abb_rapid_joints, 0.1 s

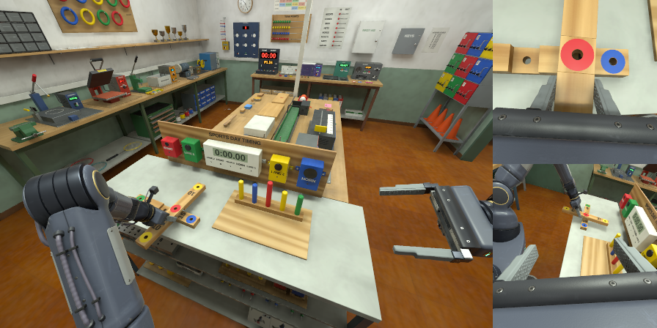R joints -24 -7 -46 98 43 96 58, 344 -227 430, 14 92 -35, 95 -3 30, 110. L joints 22 33 -23 97 56 32 76, 512 447 69, 54 -16 -82, -27 -96 1, 50. Torso joints 564. Base. Camera 58 17 734, 80 15 -59, 18 -98 0
T_ROB_R: MoveAbsJ [-24.4,-7.3,-46.3,98.0,43.4,96.4,58.1], vmax, fine, tool0;
T_ROB_R: g_MoveTo 110.0;
T_ROB_L: MoveAbsJ [22.1,33.4,-22.9,96.7,56.5,31.5,75.8], vmax, fine, tool0;
T_ROB_L: g_MoveTo 49.7;
Set_torso [563.9];
Set_base [0.0,0.0,0.0];

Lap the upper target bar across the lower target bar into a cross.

T_ROB_L: MoveAbsJ [22.3,33.6,-23.0,96.1,57.9,30.2,77.0], vmax, fine, tool0;
T_ROB_L: g_MoveTo 39.7;
Set_base [0.1,-0.1,0.0];
